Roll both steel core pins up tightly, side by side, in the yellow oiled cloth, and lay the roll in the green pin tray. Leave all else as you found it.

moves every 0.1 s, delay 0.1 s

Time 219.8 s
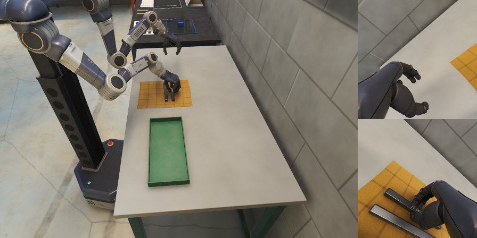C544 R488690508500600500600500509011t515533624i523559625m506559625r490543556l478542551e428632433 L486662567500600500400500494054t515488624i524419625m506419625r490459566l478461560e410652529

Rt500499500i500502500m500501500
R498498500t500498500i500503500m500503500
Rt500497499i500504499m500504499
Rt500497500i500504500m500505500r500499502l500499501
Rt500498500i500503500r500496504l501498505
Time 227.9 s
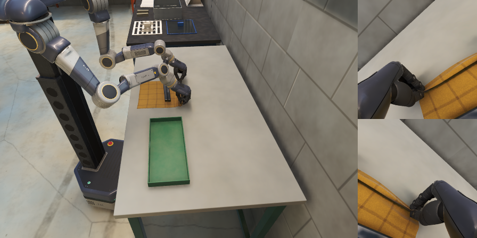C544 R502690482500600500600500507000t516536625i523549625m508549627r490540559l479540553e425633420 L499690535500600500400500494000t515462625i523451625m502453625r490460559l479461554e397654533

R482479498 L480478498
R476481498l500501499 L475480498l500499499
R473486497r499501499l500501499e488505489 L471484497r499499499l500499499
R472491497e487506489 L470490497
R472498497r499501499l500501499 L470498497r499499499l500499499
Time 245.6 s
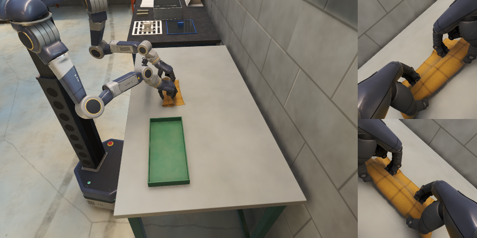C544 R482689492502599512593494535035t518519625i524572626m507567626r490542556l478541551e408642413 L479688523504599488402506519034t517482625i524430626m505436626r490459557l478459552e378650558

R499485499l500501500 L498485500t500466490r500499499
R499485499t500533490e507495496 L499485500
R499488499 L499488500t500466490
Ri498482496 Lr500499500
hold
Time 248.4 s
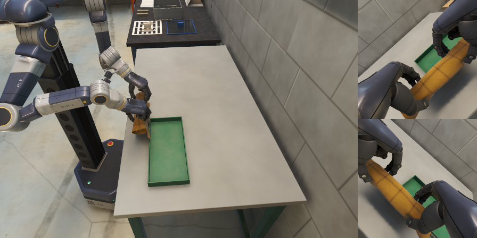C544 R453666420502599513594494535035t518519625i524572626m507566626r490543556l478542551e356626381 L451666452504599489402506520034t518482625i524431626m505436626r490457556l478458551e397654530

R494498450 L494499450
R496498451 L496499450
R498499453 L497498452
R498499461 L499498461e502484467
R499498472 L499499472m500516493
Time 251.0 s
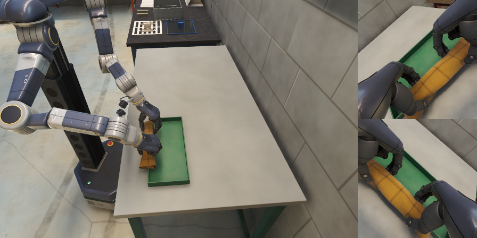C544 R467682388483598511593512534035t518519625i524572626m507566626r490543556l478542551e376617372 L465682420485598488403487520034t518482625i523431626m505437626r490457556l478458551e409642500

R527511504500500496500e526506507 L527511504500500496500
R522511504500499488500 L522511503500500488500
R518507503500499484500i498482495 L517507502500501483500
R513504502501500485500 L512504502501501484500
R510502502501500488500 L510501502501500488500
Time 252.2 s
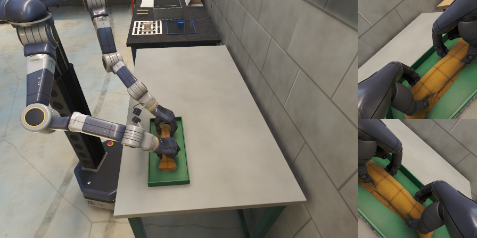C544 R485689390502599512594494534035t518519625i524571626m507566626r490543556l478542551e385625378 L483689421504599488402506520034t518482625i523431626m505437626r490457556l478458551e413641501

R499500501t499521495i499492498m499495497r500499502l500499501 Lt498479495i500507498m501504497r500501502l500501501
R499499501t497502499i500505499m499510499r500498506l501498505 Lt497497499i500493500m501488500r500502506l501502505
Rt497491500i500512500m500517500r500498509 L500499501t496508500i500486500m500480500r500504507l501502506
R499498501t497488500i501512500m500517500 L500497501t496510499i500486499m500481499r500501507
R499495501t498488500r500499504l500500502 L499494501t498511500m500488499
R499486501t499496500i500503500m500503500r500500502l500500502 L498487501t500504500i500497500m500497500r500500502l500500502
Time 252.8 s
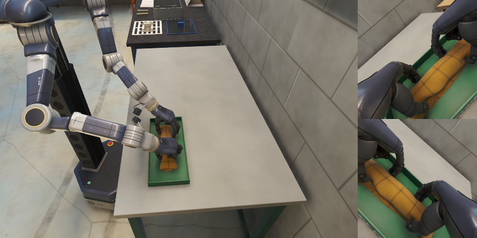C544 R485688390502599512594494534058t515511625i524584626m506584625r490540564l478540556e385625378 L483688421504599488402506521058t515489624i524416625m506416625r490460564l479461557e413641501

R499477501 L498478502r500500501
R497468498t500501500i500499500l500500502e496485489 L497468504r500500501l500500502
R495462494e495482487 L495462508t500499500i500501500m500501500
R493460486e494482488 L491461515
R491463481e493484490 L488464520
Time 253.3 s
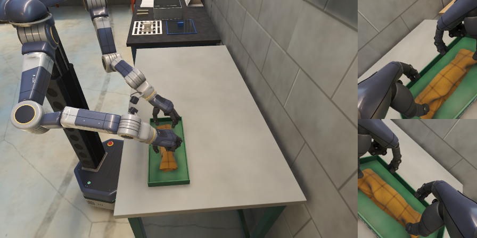C544 R484673388502599512594494534061t515509625i524584626m506585625r490540566l478540559e382619373 L481673423504599488402507521061t515491625i524415626m506415626r490460566l479461559e412641501

R491470482l501499501e494486492 L488471520
R493478486 L490479516
R496488492 L495489509
hold
hold
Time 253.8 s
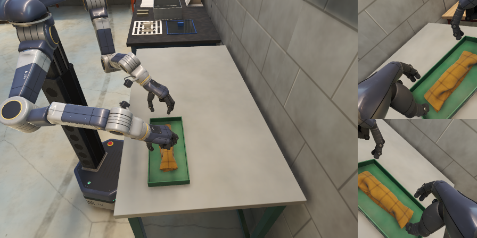C544 R480661380502599512594494534060t515509625i524584626m506585625r490540566l479539560e379612369 L477662430504599488402507521060t515491624i524416626m506416626r490460566l479461559e410644504

hold
L499499502
hold
hold
R499499502
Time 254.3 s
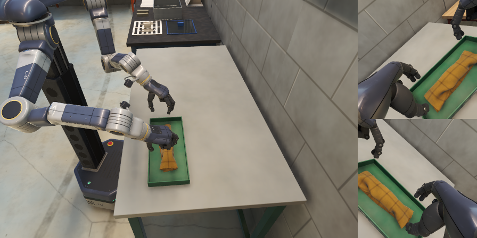C544 R480662380502599512594494534060t515509625i524584626m506585625r490540566l479539560e379612369 L477662431504599488402506521060t515491624i524416626m506416626r490460566l479461559e410644504

hold
hold
hold
hold
hold
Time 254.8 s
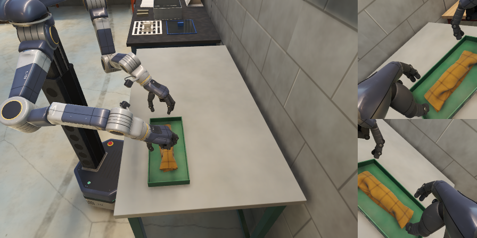C544 R480662380502599512594494534060t515509625i524584626m506585625r490540566l479539560e379612369 L477662431504599488402506521060t515491624i524416626m506416626r490460566l479461559e410644504

hold
hold
hold
hold
hold
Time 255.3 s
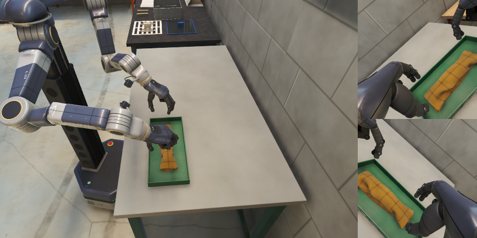C544 R480662380502599512594494534060t515509625i524584626m506585625r490540566l479539560e379612369 L477662431504599488402506521060t515491625i524416626m506416626r490460566l479461559e410644504

done
